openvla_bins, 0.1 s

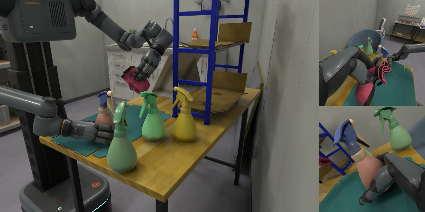R -198 85 872, 62 8 78, 76 20 -62, 96, tips 17 -19 119, 30 111 121, 6 112 121, -19 120 115. L -96 -130 938, -63 76 16, -18 -34 92, 6, tips 11 -27 123, 23 -47 124, 6 -51 126, -12 -46 119. Base. Camera 413, -1 -94 -34

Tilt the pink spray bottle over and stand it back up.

128 128 128 128 128 128 255 128 128 128 128 128 128 128 128 128 128 126 128 128 128 128 128 128 128 0 128 128 128 128 128 128 128 128 128 128 128 128 128 128 128
